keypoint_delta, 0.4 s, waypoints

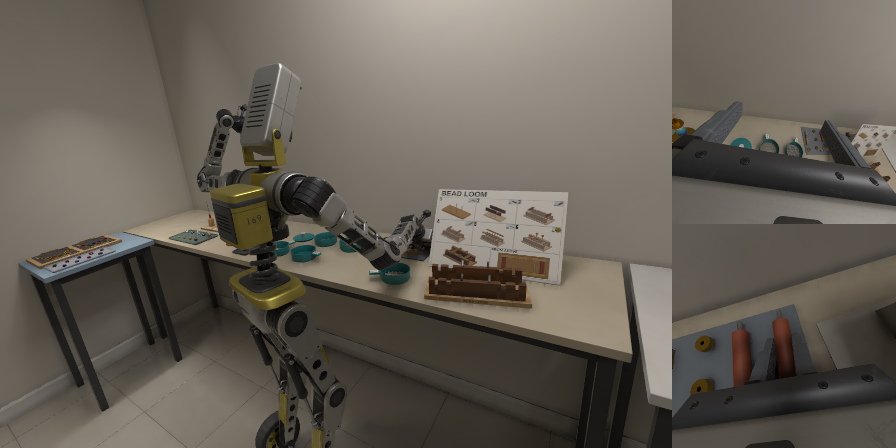R 332 568 1367, 47 67 58, 77 0 -63, 23. L -286 67 1535, 72 43 55, 66 -18 -73, 110. Base. Camera 592, -3 31 95, 99 11 0

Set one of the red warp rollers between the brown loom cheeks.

R500466500518499486483499514 L500500500 B500500500
